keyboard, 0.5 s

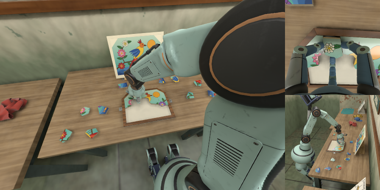R -38 531 364, -4 97 22, 96 10 -27, 48, tips 0 -33 146, 29 16 146, -26 15 146. Base. Head -10 55. Camera 561, 0 82 57, 100 0 0

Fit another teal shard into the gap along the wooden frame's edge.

> z6 thumb 0 -6 1 index 6 4 1 middle -8 5 1
